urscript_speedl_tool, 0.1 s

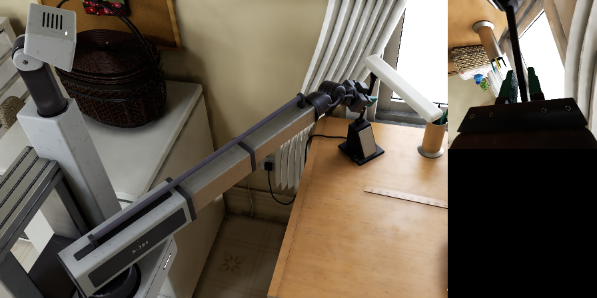R 341 1083 1251, 73 54 42, -37 -21 91, 21. Base. Camera 2084, -8 71 70, 99 12 0

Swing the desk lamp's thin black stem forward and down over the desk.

speedl(in_tool([0.000, 0.000, 0.000, 0.00, 0.00, 0.00]), a=5)
rq_move(220)
set_base([0.000, 0.000, 0.00])
